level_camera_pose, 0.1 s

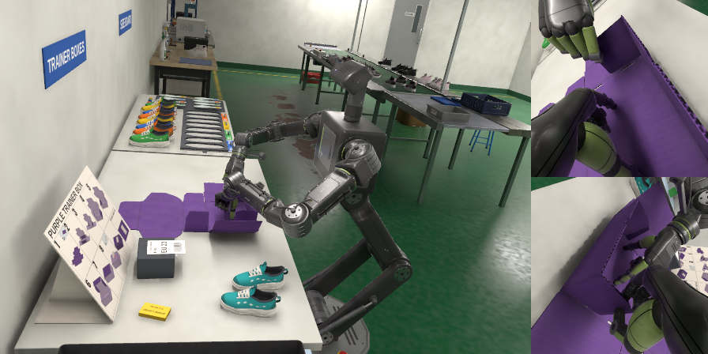R -60 781 1671, -33 94 -5, 14 0 -99, 0, tips 18 40 106, 19 54 107, 6 45 62, -10 43 56, -22 42 51. L -50 826 1532, -1 100 1, 28 1 -96, 71, tips 15 13 123, 15 -104 124, 6 -43 74, -10 -41 66, -21 -39 60. Base. Camera 839, 5 39 92, 99 -12 0
R485695668467594495514500401000t500500500i500500500m500500500r500500500l500500500 L488707633499600501528501404071t500500500i500500500m500500500r500500500l500500500 B500500500

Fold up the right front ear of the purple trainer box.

R483691667467594495514499401000t501510494i503489492l501499500 L489711632501600502527502404055t500480504i502513503l500500499
